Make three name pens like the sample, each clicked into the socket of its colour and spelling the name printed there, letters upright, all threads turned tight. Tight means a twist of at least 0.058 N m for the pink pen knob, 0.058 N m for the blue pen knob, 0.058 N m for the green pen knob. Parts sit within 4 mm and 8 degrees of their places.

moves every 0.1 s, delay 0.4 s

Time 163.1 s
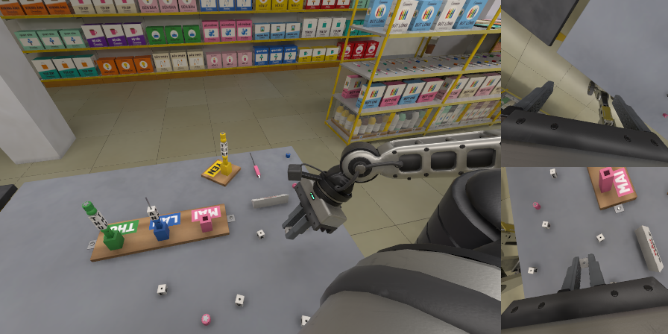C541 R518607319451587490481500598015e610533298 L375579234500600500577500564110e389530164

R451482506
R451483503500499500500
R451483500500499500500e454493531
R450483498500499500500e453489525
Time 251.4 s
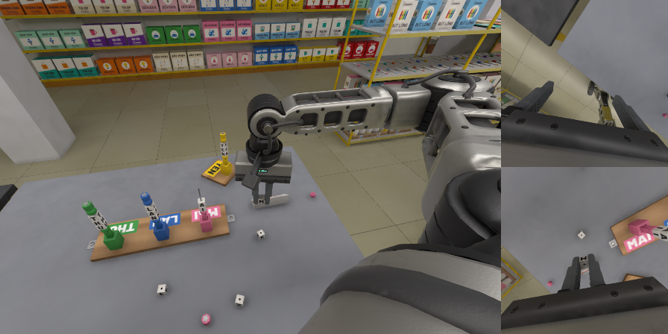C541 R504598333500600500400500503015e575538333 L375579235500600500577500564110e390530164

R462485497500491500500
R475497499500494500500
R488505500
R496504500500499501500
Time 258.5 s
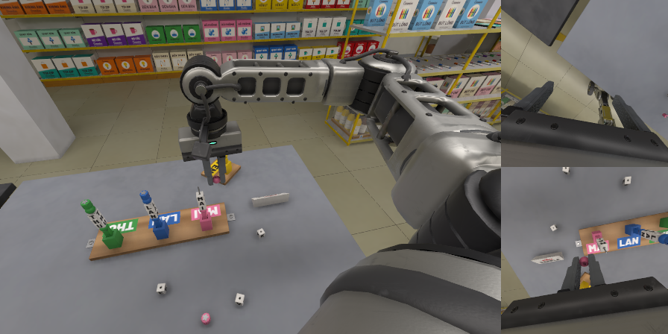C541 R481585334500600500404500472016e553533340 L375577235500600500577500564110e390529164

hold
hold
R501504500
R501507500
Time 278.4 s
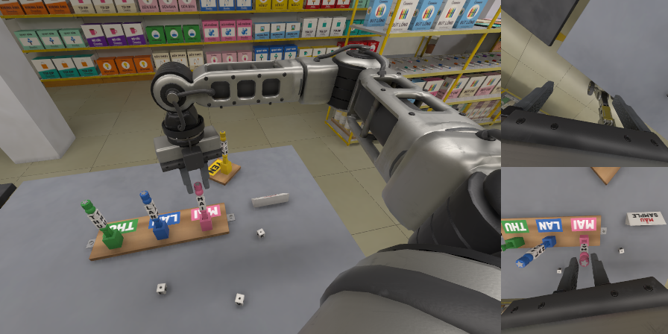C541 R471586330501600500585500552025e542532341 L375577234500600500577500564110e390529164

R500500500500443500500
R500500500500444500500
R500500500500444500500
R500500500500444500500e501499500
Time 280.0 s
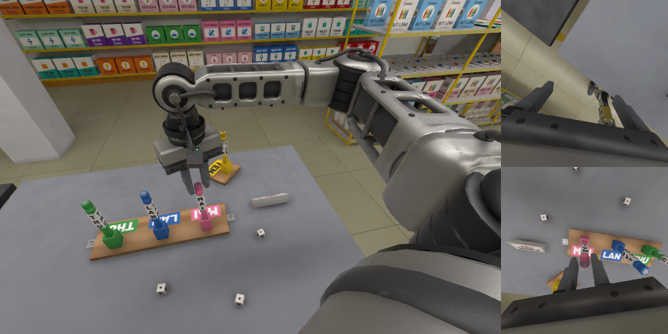C541 R471586330499600500426500433025e543533341 L375578234500600500577500564110e390529164

hold
hold
hold
hold
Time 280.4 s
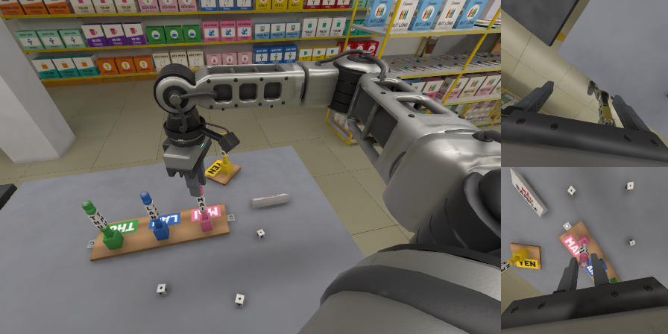C541 R471587330499600500493500400025e543534341 L375578234500600500577500564110e390529164

hold
hold
hold
R500500500500500500476
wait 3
R500500500500512500500
R500500500500534500500
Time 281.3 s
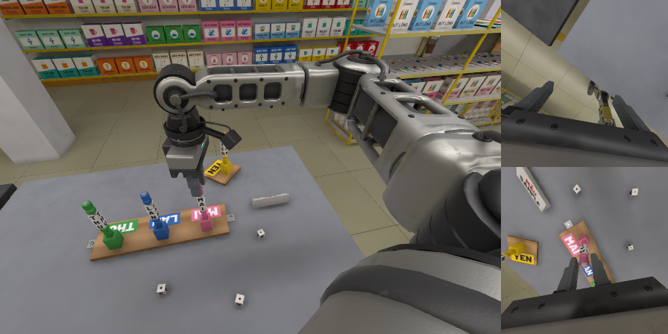C541 R471587330499600500498500400025e543534341 L375578234500600500577500564110e390529164

R500500500500550500500e499497500 Le500500501
R500500500500556499500
R500500500500556499500
R500500500500556500500
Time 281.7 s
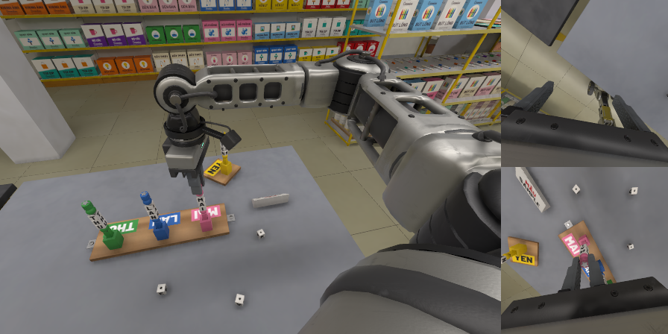C541 R471587330499600500491500400015e543534341 L375578234500600500577500564110e390529164

R500500500500557500500
R500500500500557500500
R500500500500556499500e499497500 Le500500501
R501500500500556499500
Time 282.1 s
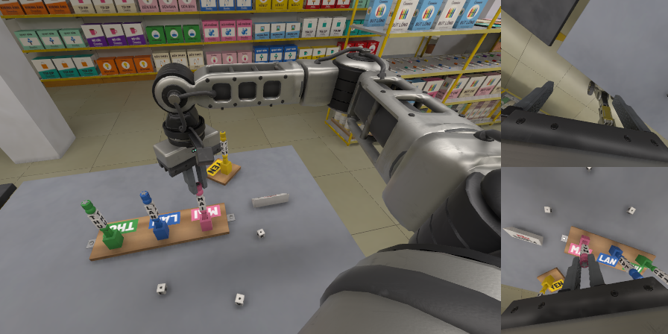C541 R471586330500600500424500435015e543533341 L375578234500600500577500564110e390529164

R501500500500556500500
R501500500500557500500
R501500500500557499500
R501500500500556499500
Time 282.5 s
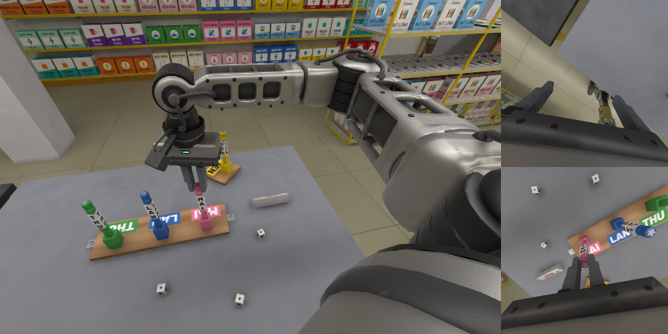C541 R471586330500600500401500512015e543533341 L375578234500600500577500564110e390529164

R501500500500556499500e500497500
R501501500500556500500
R501500499500557500500
R501500499499557500500
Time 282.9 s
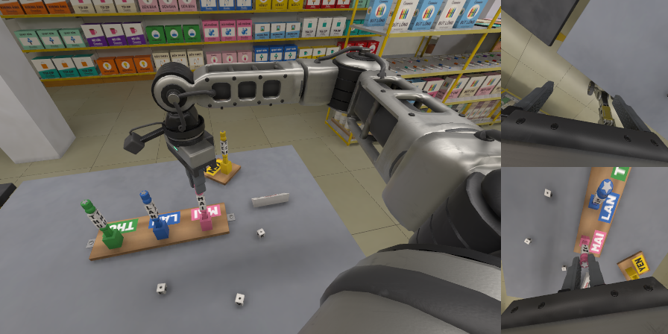C541 R471586330500600500443500582015e543533341 L375577234500600500577500564110e390529164

R501500499499556500500
R501500499499556500500e501498500
R501500499499556500500 Le499504501
R501501499499556500500
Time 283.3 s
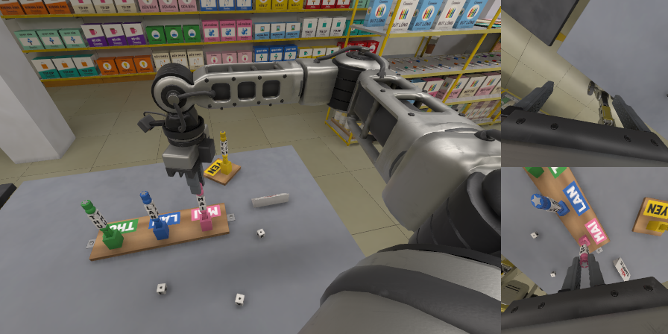C541 R471586330500600500522500598015e542532341 L375578234500600500577500564110e390529164

R501501499499557500500
R500501499499557500500e500497500 Le500501500
R500500498499556500500
R500500499500556500500
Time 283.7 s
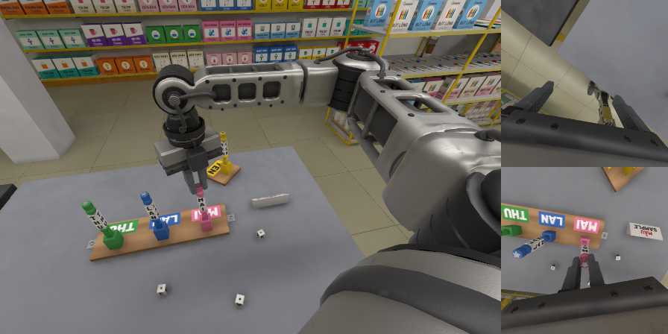C541 R471587330500600500587500550015e543532341 L375578235500600500577500564110e390529164

R500500499500556500500
R500500499500556500500
R500500499500544500500
R500500499500522500500
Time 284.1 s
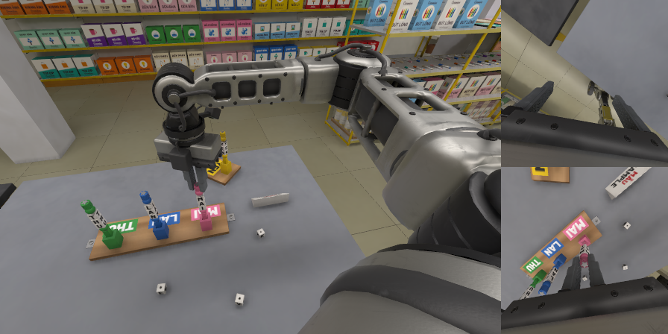C541 R471586330500600500595500469015e543531341 L375577234500600500577500564110e390530164

hold
hold
R500500499500500501510
hold
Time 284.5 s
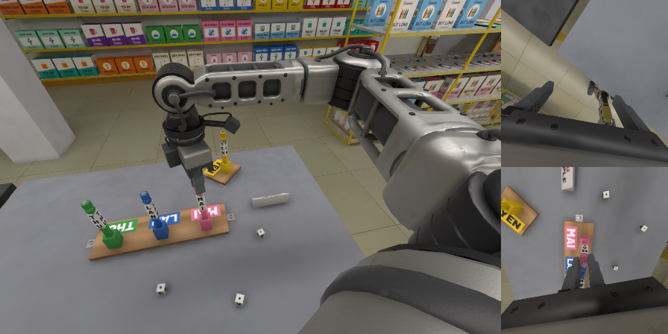C541 R471586330500600500548500412015e543532341 L375577234500600500577500564110e390530164

hold
hold
R500500501500496500500
R500500501500477500500
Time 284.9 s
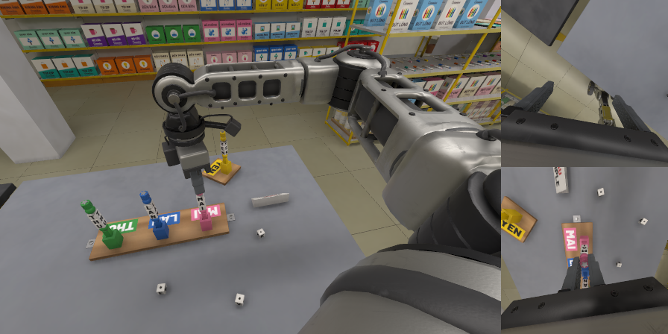C541 R471586330500600500543500410020e543532341 L375577234500600500577500564110e390530164

R500500500500456500500e500498500
R500500500500446500500
R500500500500444500500
R500501500500443500500
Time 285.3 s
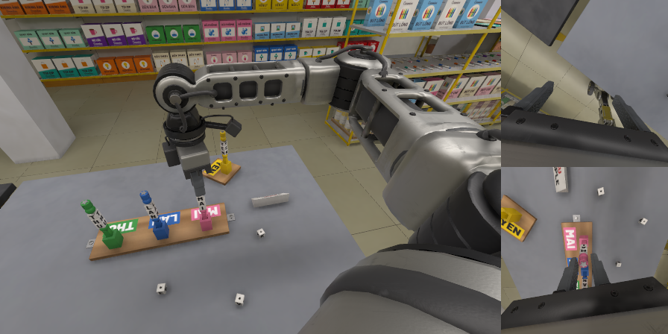C541 R471586330499600500545500410025e543532341 L375577234500600500577500564110e389530164

R500500500501443500500
R500500500501444500500
R500500500500444500500e499498500 Le500500501
R500500500500443500500
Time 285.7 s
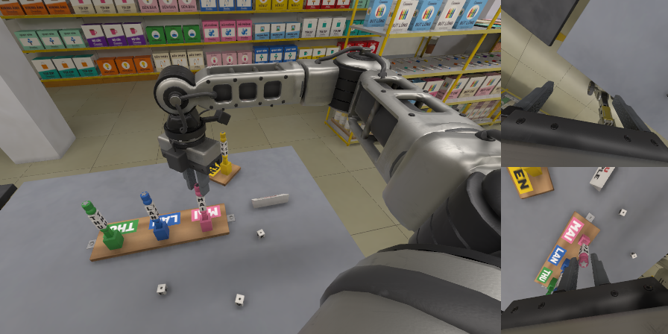C541 R471587330500600499593500462025e543533341 L375578234500600500577500564110e389530164

R500500500500443500500
R500500500500444500500
R500500500500444500500
R500500500500444500500
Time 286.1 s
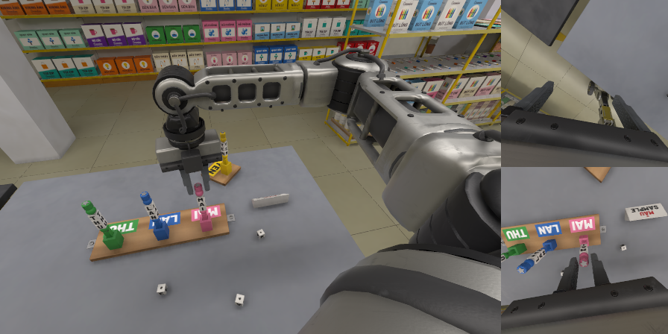C541 R471587330500600500590500543025e543533341 L375578234500600500577500564110e390530164

R500500500500443500500
R500500500500443500500e500497500 Le500500501
R500500500500444500500
R500499500500444500500
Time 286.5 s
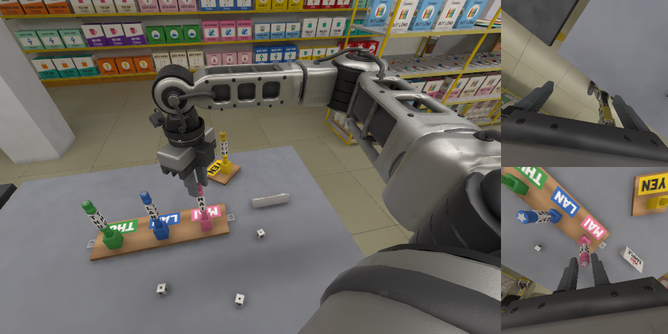C541 R471587330501600500529500596025e542533341 L375578234500600500577500564110e390530164

R500500501500444500500
R500500501500444500500
R500500500500443500500
R500500500500443500500
